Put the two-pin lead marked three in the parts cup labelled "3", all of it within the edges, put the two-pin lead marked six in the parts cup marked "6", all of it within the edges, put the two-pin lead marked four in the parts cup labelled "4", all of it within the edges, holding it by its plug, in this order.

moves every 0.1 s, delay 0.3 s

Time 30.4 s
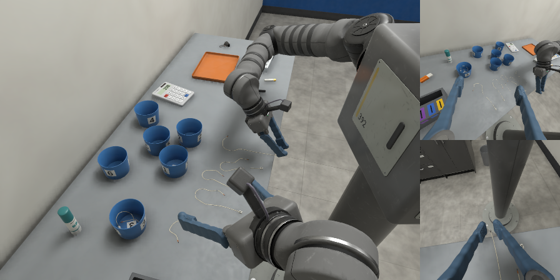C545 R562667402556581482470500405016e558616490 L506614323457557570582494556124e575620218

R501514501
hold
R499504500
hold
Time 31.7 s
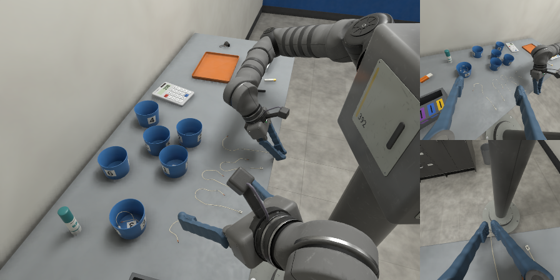C545 R562673403556581483470500404004e559618490 L506614323457557570582494556124e575620218

R498495501
R496490501
R493482502500501500500
R489475503
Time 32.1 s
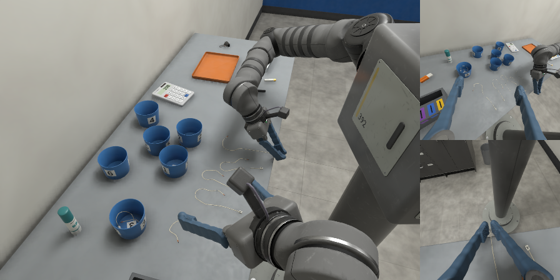C545 R562673403556581483470500404004e559618490 L506614323457557570582494556124e575620218

R485467505499503500500
R480460505499505500500
R477452506499508499500
R474447506500511499500
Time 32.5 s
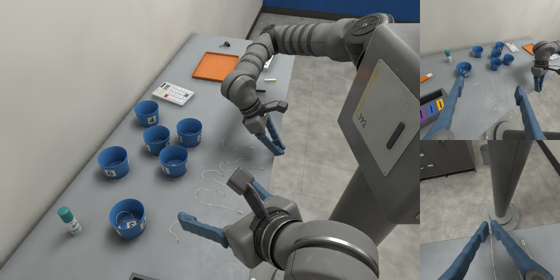C545 R559667403556581482470500405004e558616490 L506614323457557570582494556124e575620218

R473444505500514499500
R473444505499517499500
R473445504499520499500
R474446503499522499500e506486507
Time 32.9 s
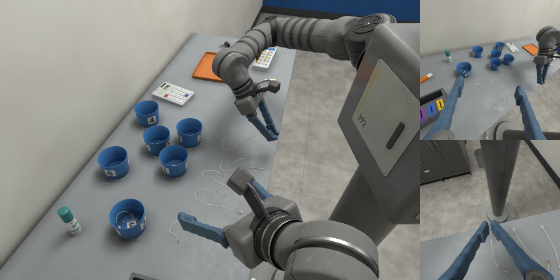C545 R551652405554581477461500408004e557609492 L506614323457557570582494556124e575620218

R474446502499523499500
R474447501498523500500
R473448502498524500500
R472450501498524499500
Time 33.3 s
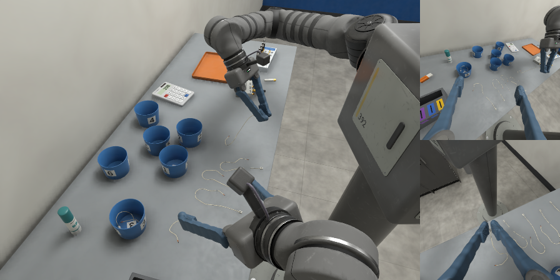C545 R543634406548580465442499419004e558603495 L506614323457557570582494556124e575620218

R469452499499524499500
R465456498499524499500
R459461495499524500500
R454467493498524500500
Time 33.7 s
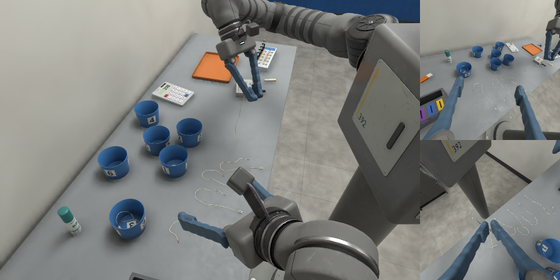C545 R534617407537580452422498437004e560599496 L506614323457557570582494556124e575620218

R448474491498523500500
R443480489499522500500
R438486487499522500500
R434491485499522500500
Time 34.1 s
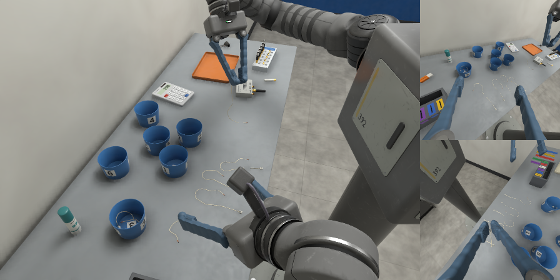C545 R521605405523579443408498460004e556595495 L506614323457557570582494556124e575620218

R432495483499522501500
R430497483499521501500
R430499482499521501500
R430499483499521501500e471501471
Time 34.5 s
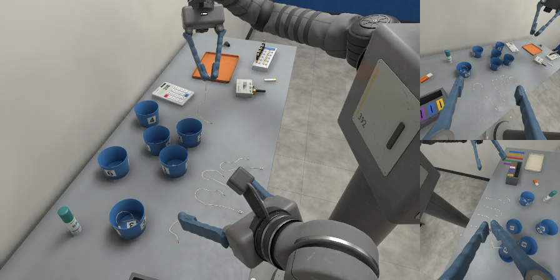C545 R501600400510578438401499483004e547594489 L506614323457557570582494556124e575620218

R430500483500522501500
R430500483500522501500
R429500483500522501500
R429500483499521501500
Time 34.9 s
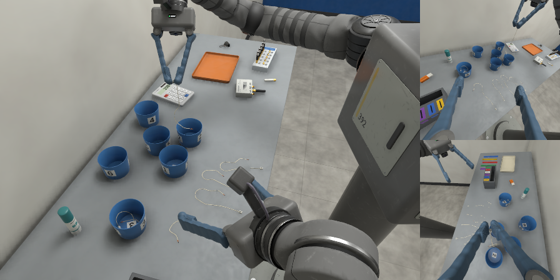C545 R479599394496577437400500506004e538594480 L506614323457557570582494556124e575620218

R430500483499521501500
R431500483499521501500
R435500484500520501500e477492459
R441500486500518501500
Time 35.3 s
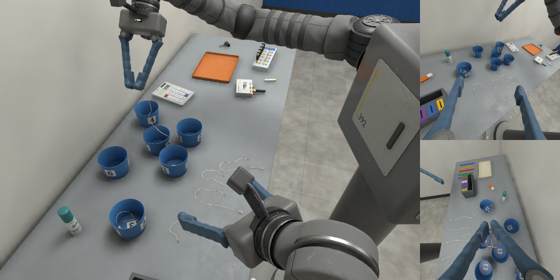C545 R456599389482577439404501529004e529592469 L506614323457557570582494556124e575620218

R450500488500515502500
R458500491500512501500
R468500493500510501500
R477500495500507501500
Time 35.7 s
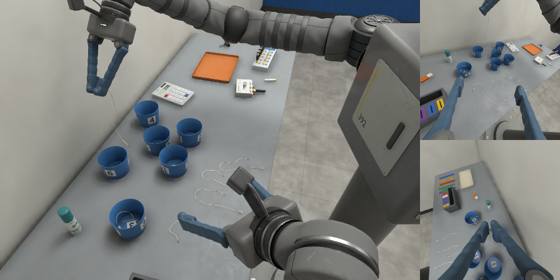C545 R436599383470577443412501548004e521588456 L506614323457557570582494556124e575620218

R486501497
hold
hold
hold
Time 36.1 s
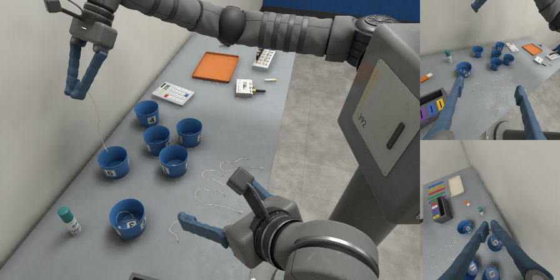C545 R426599381464576447418501557004e518585447 L506614323457557570582494556124e575620218

R500500500
hold
hold
hold
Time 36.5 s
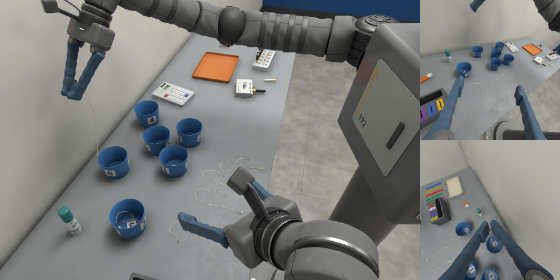C545 R424599380463576447418500558004e517585446 L506614323457557570582494556124e575620218

hold
hold
hold
hold
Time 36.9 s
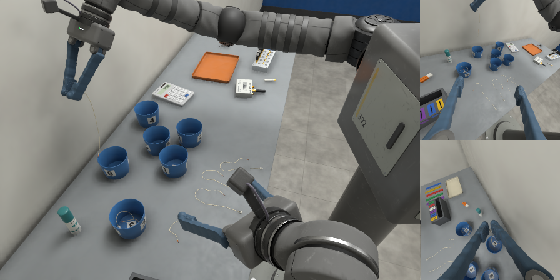C545 R424599380463576447418500558004e517585446 L506614323457557570582494556124e575620218

hold
hold
hold
hold
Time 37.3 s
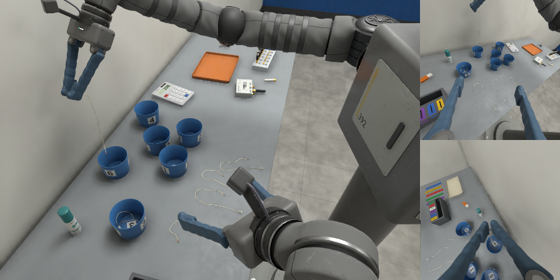C545 R424599380463576447418500558004e517585446 L506614323457557570582494556124e575620218

hold
hold
hold
hold
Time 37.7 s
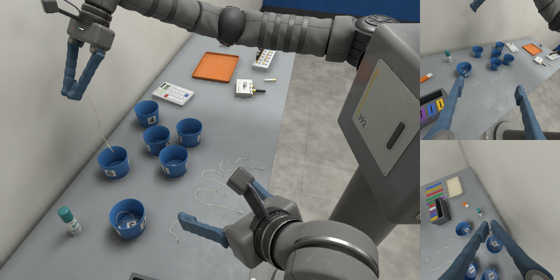C545 R424599380463576447418500558004e517585446 L506614323457557570582494556124e575620218

hold
hold
hold
hold
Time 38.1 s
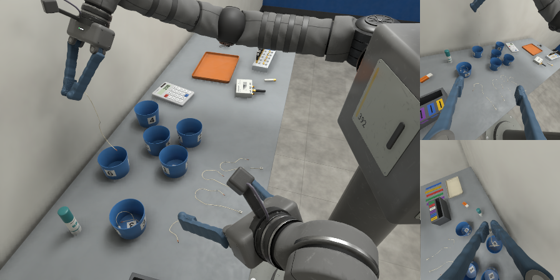C545 R424599380463576447418500558004e517585446 L506614323457557570582494556124e575620218

hold
R498512500
R497524500501500500500
R499533500
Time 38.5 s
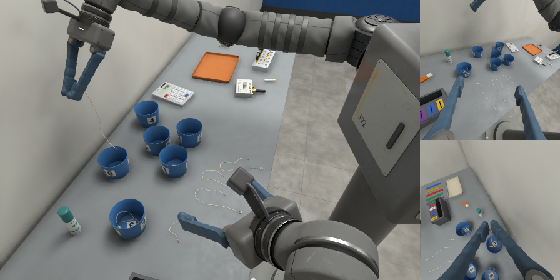C545 R424599380463576447418500558004e517585446 L506614323457557570582494556124e575620218

R503534500
R513531498501500499500
R519529495
R514528489502500498500e504521504
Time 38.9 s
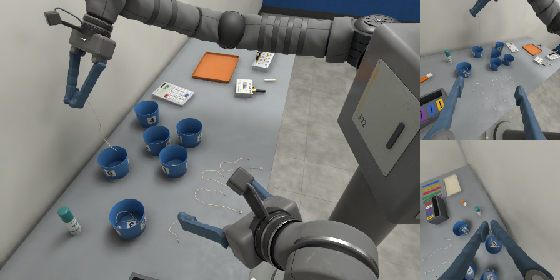C545 R424606380463577448418500558004e517588446 L506614323457557570582494556124e575620218

R503528484e499516490
R491528475502500498500
R485528468503500498500
R488528465
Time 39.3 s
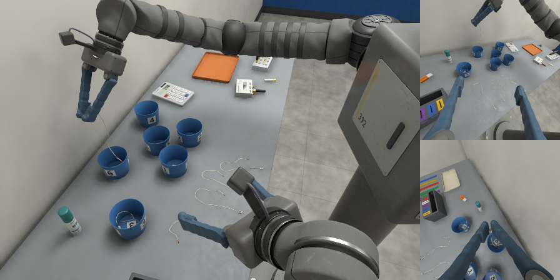C545 R428615379464578449418500558004e519596450 L507614323457557570582494556124e575620218

R494529466503500499500
R501531473
R506535481502500499500
R511543490502500499500
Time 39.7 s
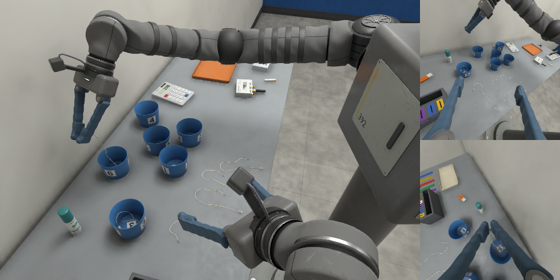C545 R425624369466580451418500557004e517598441 L506614323457557570582494556124e575620218

R516548496502500499500
R519546503
R519539510501500499500e513528517
R516528521501500498500e513522521
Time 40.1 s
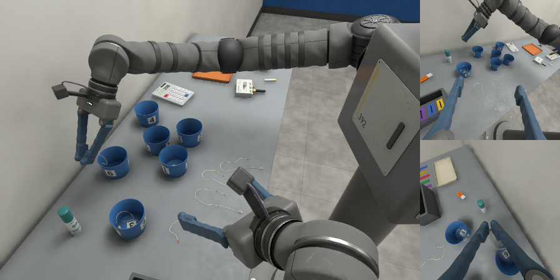C545 R427636363467582453418500558004e517603436 L506614323457557570582494556124e575620218

R513520531
R504514540
R496510543
R490509539
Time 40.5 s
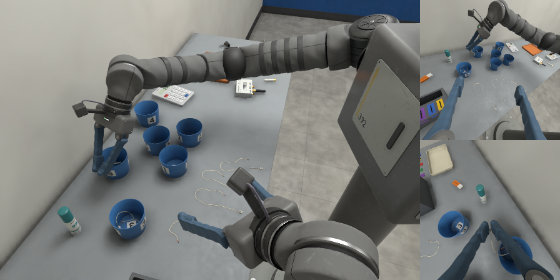C545 R432649367467583454418500558004e521612442 L506614323457557570582494556124e575620218

R488509532
R491512523
R495516514
R500521508
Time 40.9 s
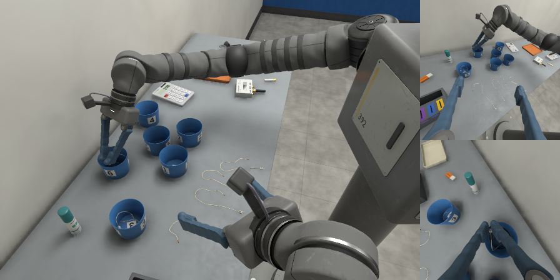C545 R431652379468583454418501558004e524614449 L506614323457557570582494556124e575620218

R503524504
R503519502
hold
hold
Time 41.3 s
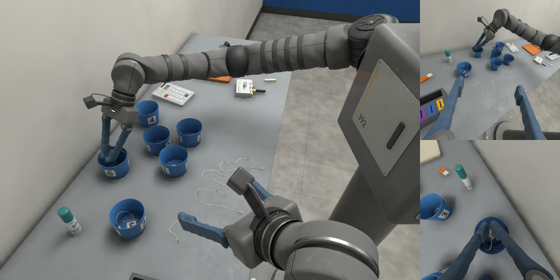C545 R430657384468583454418500558004e524615450 L506614323457557570582494556124e575620218

hold
hold
R500500501500500500513
hold
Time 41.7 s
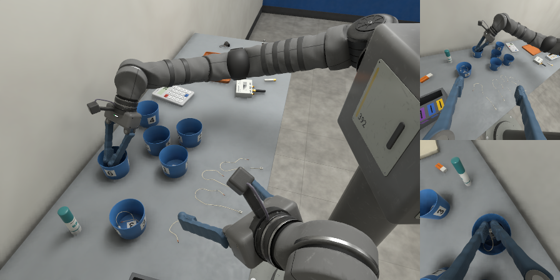C545 R430661384468583454418500558004e526617451 L506614323457557570582494556124e575620218

R500500500
hold
hold
hold
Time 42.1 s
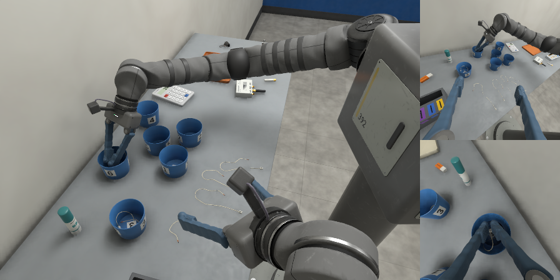C545 R430661385468583454418500558005e526617451 L506614323457557570582494556124e575620218

hold
R500494500
R500486500
R500477500
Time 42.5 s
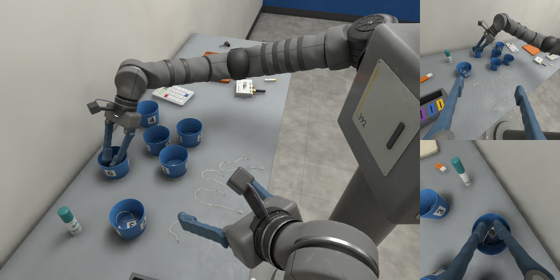C545 R430661385468583454418500558019e526617451 L506614323457557570582494556124e575620218

R500472500
R500466500
R500461500e495483502
R500462500
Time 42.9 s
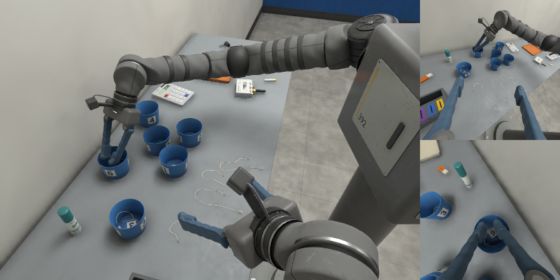C545 R430657385468583454418500558019e525616451 L506614323457557570582494556124e575620218

R500468500
R500478500
hold
hold
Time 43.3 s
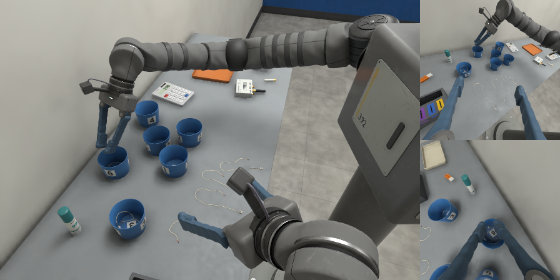C545 R430645385468583454418500558019e524610452 L506614323457557570582494556124e575620218

hold
hold
R509500499500496500500
R519501499500491500503
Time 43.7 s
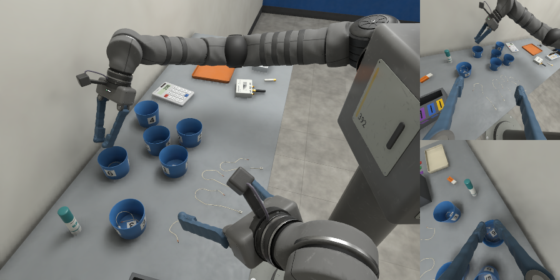C545 R430641385468583454418500558019e523607452 L506614323457557570582494556124e575620218

R532502500500485500500
R541503500500481500504
R547503500500478500500
R550502500499476499500
R550502500499475499500
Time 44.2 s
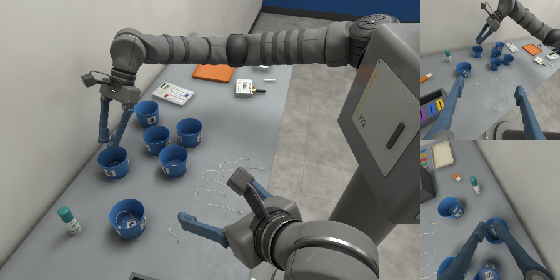C545 R435641384471583452414500551019e524608455 L506614323457557570582494556124e575620218

R550502500499475499504
R549502500499475499500e512503516
R549503501499475499500
R549503501499475499500
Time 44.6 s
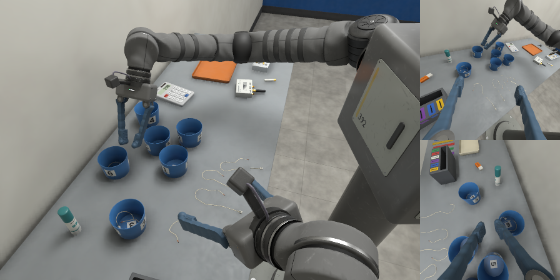C545 R450642385484583446404500528023e529609463 L506614323457557570582494556124e575620218

R549503501500475499503
R549502501500475499500
R549502501500475499500
R549502501499475499500
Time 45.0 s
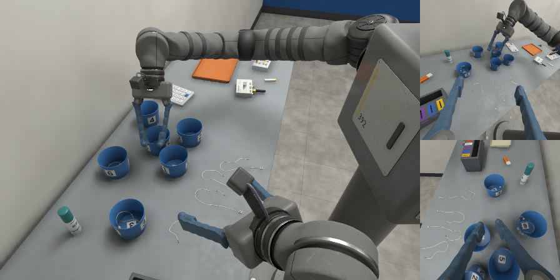C545 R466643385499582443400500501027e533610469 L506614323457557570582494556124e575620218

R549502501499475499503
R549503501499475499500
R550503502500475498500
R550505502500475499500
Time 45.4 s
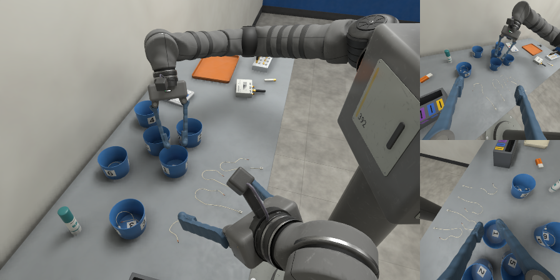C545 R482643386515582445403500474030e535609473 L506614323457557570582494556124e575620218

R551507502500475499500e504501505
R551510502500475499500
R551513502500476499503
R551516502499476499500
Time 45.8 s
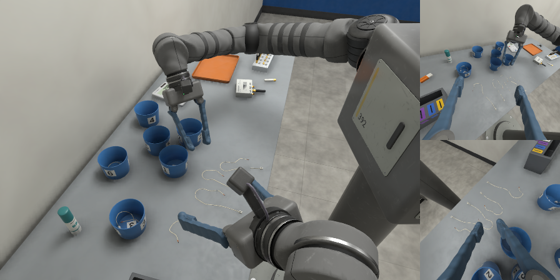C545 R498645386530582451414500449033e537607476 L506614323457557570582494556124e575620218

R551519502499475499500
R550522503499475499500
R549525503500475499500
R548526503500476499500
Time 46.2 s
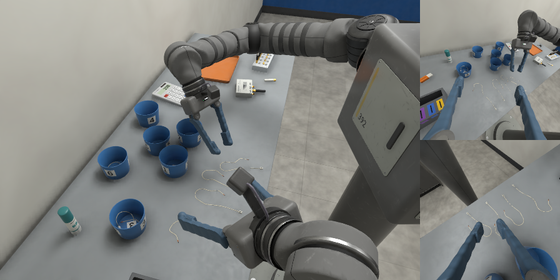C545 R515648387542582461431500427036e539608477 L506614323457557570582494556124e575620218

R545525502500478499500
R538520502500481499500
R528515501500486500500
R517509501500491500500
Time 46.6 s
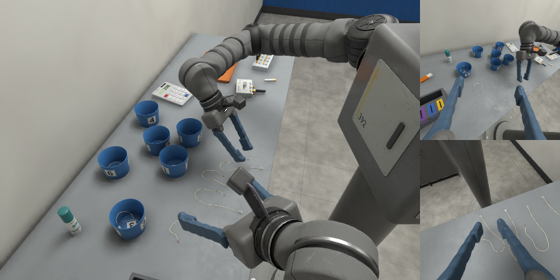C545 R531656388552581473454500411036e540610477 L506614323457557570582494556124e575620218

hold
hold
hold
hold
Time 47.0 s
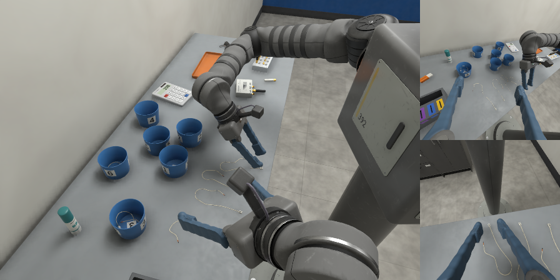C545 R541662389556581483470500404036e539611476 L506614323457557570582494556124e575620218

R496506496495500501489
R492513492491500503481
R490518490489500503500
R490519490489500503500
R493517493492501503500
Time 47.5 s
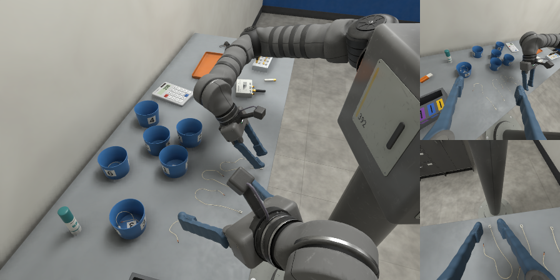C545 R542662389556581483472499404036e539612476 L506614323457557570582494556124e575620218

R496514496
R501509497
R506505495
R512502491500500500500
